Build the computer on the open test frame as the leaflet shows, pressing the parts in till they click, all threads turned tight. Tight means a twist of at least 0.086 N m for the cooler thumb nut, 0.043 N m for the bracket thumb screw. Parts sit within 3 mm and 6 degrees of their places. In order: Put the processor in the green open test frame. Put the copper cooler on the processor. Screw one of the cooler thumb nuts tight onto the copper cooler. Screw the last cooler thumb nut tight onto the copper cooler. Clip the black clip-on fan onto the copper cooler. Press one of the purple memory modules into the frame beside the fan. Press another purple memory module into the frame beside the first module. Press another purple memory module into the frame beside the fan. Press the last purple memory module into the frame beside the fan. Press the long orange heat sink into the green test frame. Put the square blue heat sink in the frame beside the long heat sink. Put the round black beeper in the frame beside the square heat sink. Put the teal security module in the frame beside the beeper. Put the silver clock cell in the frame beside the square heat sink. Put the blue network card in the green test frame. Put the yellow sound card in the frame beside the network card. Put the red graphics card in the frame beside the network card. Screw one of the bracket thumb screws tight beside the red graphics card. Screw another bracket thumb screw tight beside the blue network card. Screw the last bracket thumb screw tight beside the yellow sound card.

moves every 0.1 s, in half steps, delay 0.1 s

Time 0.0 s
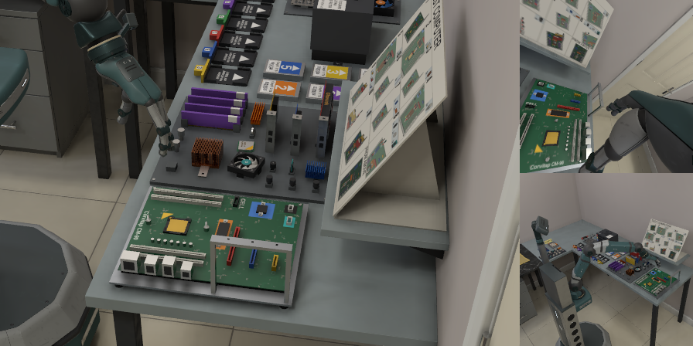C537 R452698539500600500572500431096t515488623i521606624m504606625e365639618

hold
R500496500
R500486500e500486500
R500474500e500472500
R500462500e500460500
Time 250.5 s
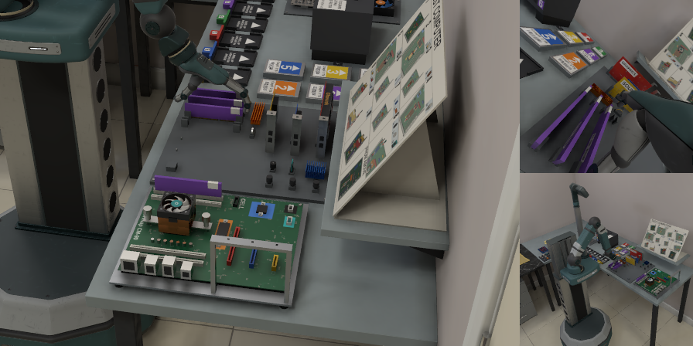C537 R476753645500600499598500481096t515467609i521627609m504627611e420615653

hold
hold
hold
Rt500503503i500496504m500494505
R500500500t500509508i500490509m500488509
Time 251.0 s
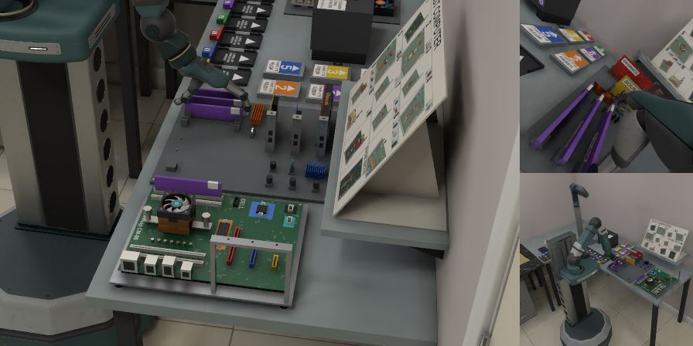C537 R476754645500600499598500480096t515467609i521627609m504627611e422617653

Rt500512508i500489509
Rt501505504i500499500m500501499
Rt501502500i499499498m500504496
R499504498t500501500
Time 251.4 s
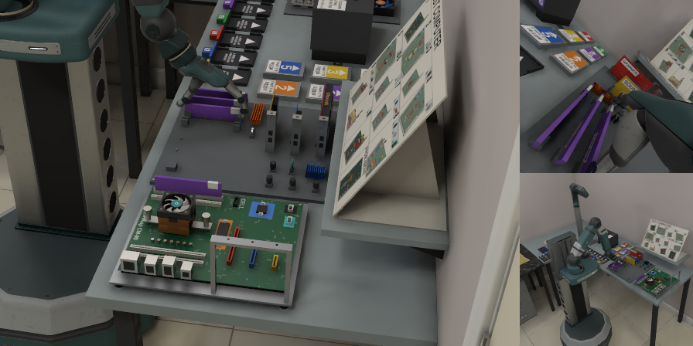C537 R476754645500600499598500480096t515472614i522622615m504618618e422617653

Rt499504501i500494503m500498501
R500500500t499504502
Rt500505502i500493504m500497502
Rt500506503i500493504
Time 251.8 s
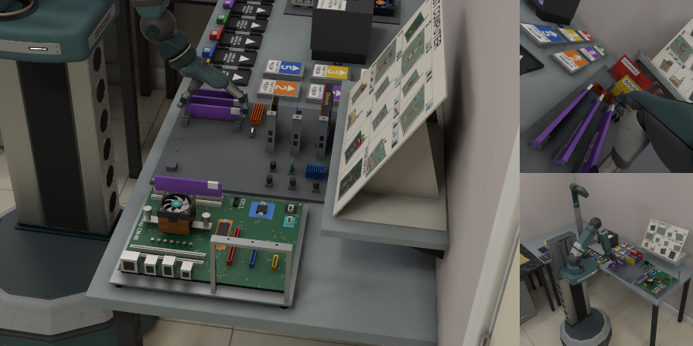C537 R476754645500600499598500480096t515473614i521622613m504619616e422617653

Rt500507503i500492504m500498501
Rt500507504i500491505m500498501
Rt500508504i500490505m500498501
Rt500509504i500489505m500498501
Rt500511505m500498501
Rt500512505i499488506m500498501
R500492500
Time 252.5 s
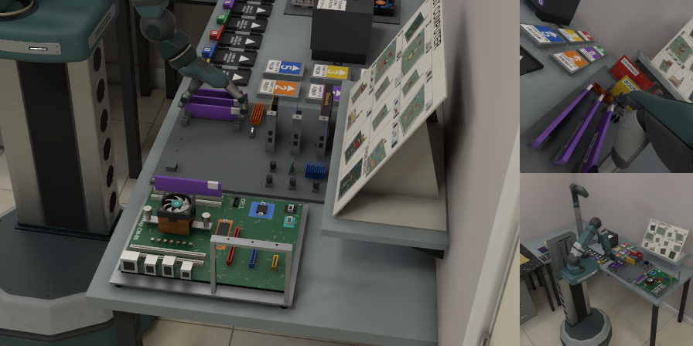C537 R476754645500600499598500480096t515474615i522621614m504615619e422617653

R500480500t500513506i499486507m500498501
R500472500t500514506i500484507m500497501
R499470503
R506458505
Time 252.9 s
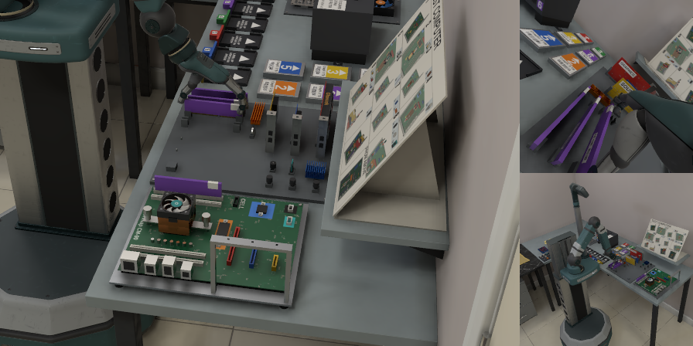C537 R476749645500600499598500480096t514475616i522621615m504612620e418614654

R511446509502500499500
R516440512
R517444514502500499500
R514456512502500499500
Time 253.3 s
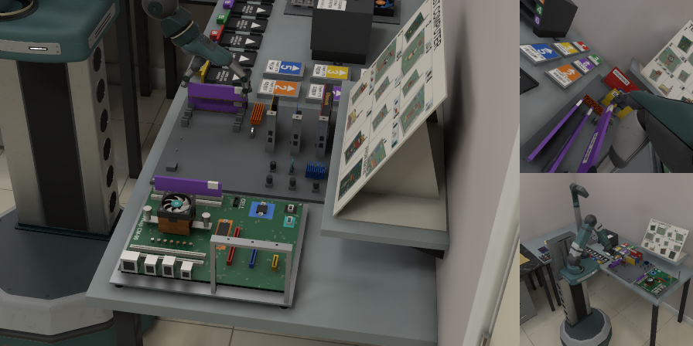C537 R479738647500600500598500481096t514476616i523621615m504611620e410607656

R509470508502500499500
R504484505t502513505i498484506
hold
Ri498482507
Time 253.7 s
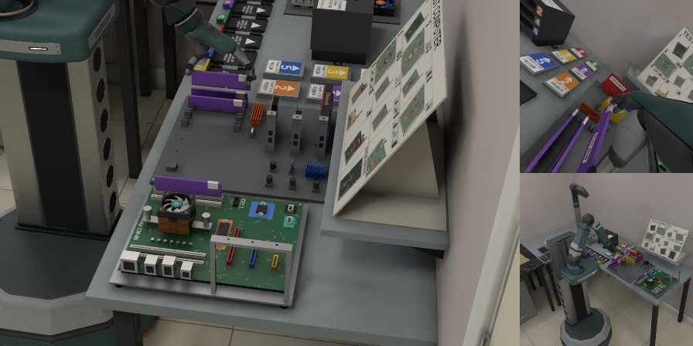C537 R480734648501600501598500481096t515476617i522621615m504611620e408605657

hold
hold
B506500500
Rt500512504i499483507 B516500500
B529500500
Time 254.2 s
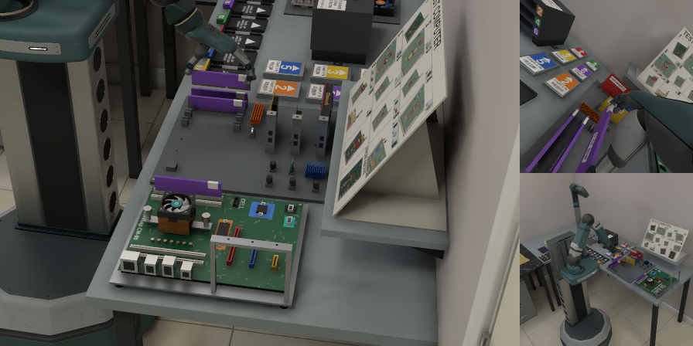C537 R480734647501600501598500481096t516476617i522621615m504611620e407605655

B540500500
R499500498 B550500500
B558500500
B564500500
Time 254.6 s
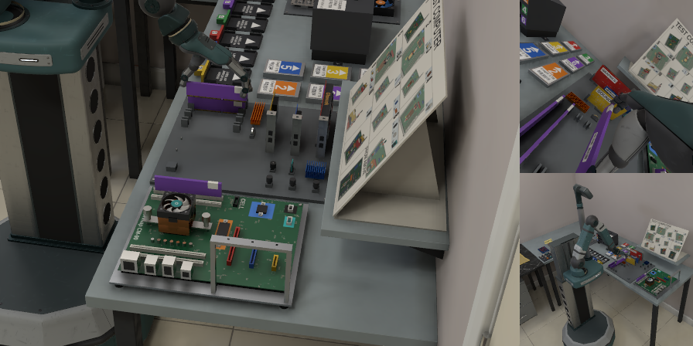C537 R477734633501600501598500481096t516477617i522622615m504611620e405605642

B568500500
Rt499510504i499481507 B569500500
B568500500
B565500500
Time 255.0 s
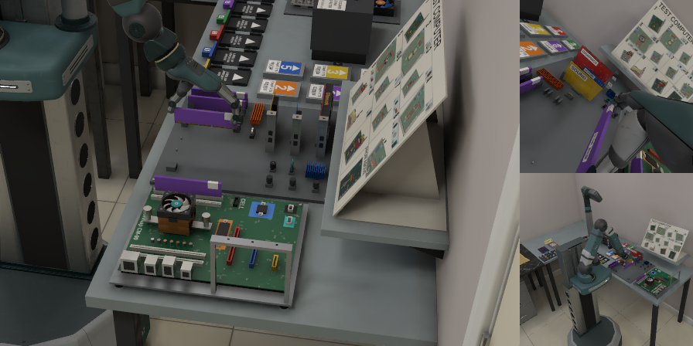C537 R473734606501600501598500481096t515477617i522622615m504611620e401605615

B560500500
B553500500
B543500500
B532500500
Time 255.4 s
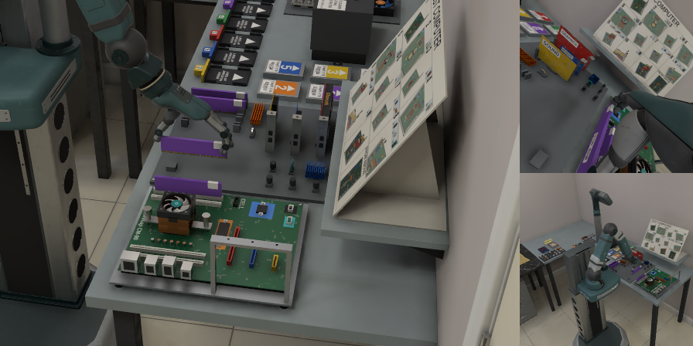C537 R468734578501600501598500481096t514477617i522621615m504611620e396605586

B521500500
Rt501509503i498480507
hold
hold
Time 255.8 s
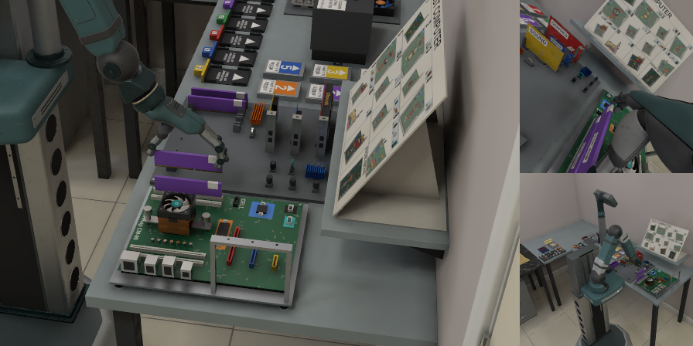C537 R467734571501600501598500481096t515477617i522621615m504611620e395605580

hold
hold
hold
hold
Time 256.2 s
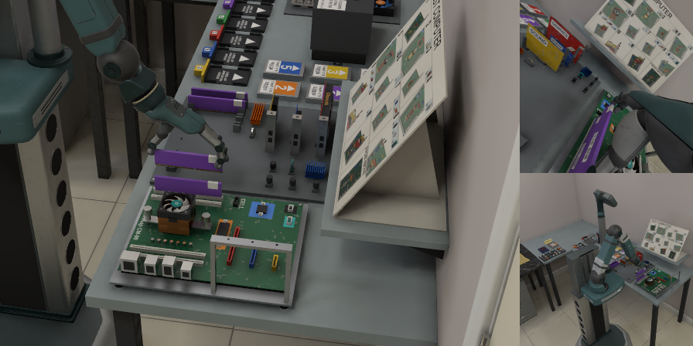C537 R467734571501600501598500481096t516477616i521621614m504611620e395605581

R497510484498500501500i500479508
R494522468494500502500
R495538464494500502500
R495550472496500501500
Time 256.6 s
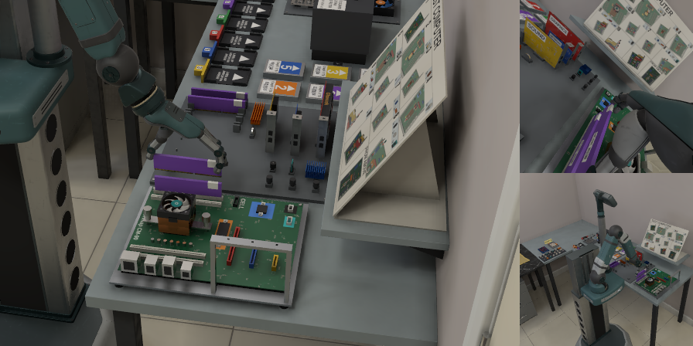C537 R466736568500600499598500481096t516477616i522621615m504611620e396606579

R496550482
R499540492
R499526498
R500516500
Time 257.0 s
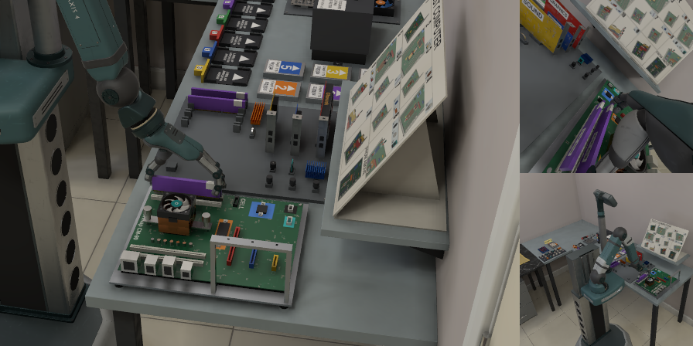C537 R466746565499600497598500480096t516477616i523621615m504611620e403612576

R500508500
hold
hold
R499504498
